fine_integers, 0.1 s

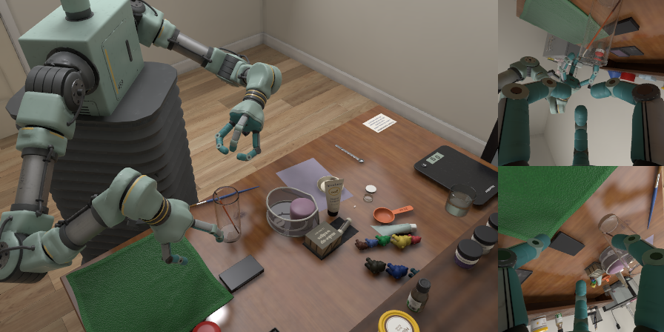R 371 -386 131, 32 31 -90, 44 79 43, 92, tips 0 -54 146, 47 27 146, -47 27 147. L 420 -177 210, -25 -88 -41, 75 8 -65, 29, tips 0 22 133, 20 -11 133, -20 -11 133. Camera 599 -945 862, -13 74 -66, 99 14 -4
37127,-38596,13110,7603,27467,5768,9213,0,-5418,14618,4656,2717,14647,-4692,2696,14655,42031,-17698,20977,12243,20976,-15311,2893,0,2240,13294,1957,-1098,13251,-1952,-1130,13253

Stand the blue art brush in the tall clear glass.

36619,-41747,13617,7512,27313,4226,9255,0,-5399,14601,4629,2689,14650,-4726,2748,14650,38954,-17336,17293,15206,21990,-10980,2943,0,2281,13309,1951,-1102,13235,-1950,-1137,13252
